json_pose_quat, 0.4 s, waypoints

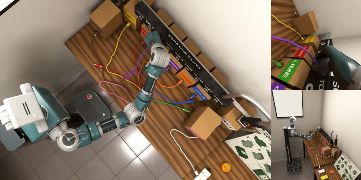R 709 -36 278, 56 3 -83, -5 100 0, 3, tips 16 34 124, 17 59 125, 6 46 63, -10 43 56, -22 41 51. Base. Camera 391 -239 1338, 6 6 -100, 77 -63 1
{"arm": {"position": [0.709, -0.036, 0.278], "rotation": [0.291, -0.021, 0.957, 0.008], "gripper": 0.003, "thumb": [0.016, 0.034, 0.124], "index": [0.017, 0.059, 0.125], "middle": [0.006, 0.046, 0.063], "ring": [-0.010, 0.043, 0.056], "little": [-0.022, 0.041, 0.051]}, "base": [0.000, 0.000, 0.000]}

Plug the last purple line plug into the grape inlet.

{"arm": {"position": [0.718, -0.036, 0.276], "rotation": [0.293, -0.020, 0.956, 0.008], "gripper": 0.000, "thumb": [0.020, 0.068, 0.108], "index": [0.023, 0.026, 0.107], "ring": [-0.011, 0.043, 0.055], "little": [-0.021, 0.041, 0.051]}}
